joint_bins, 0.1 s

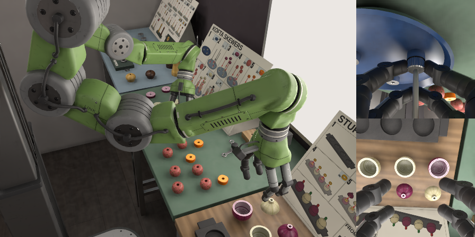R joints 29 -22 69 66 120 148 1, 414 -380 203, 0 0 -100, 0 100 0, 56, tips 18 -36 147, 18 36 147, -18 36 147, -18 -36 147. L joints 7 8 37 30 158 128 -95, 433 141 37, -38 -45 -81, 76 -65 0, 13, tips 19 14 146, 18 -14 146, -18 -5 145, -18 5 145. Torso joints 848. Base. Camera 11 -794 795, 33 73 -59, 91 -42 -1

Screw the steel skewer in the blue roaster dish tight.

128 128 128 128 128 128 128 113 128 128 128 128 128 128 128 128 128 128 128 128 125 134 126 121 122 129 117 0 128 128 128 128 128 128 128 128 128 128 128 128 128 128 128 128
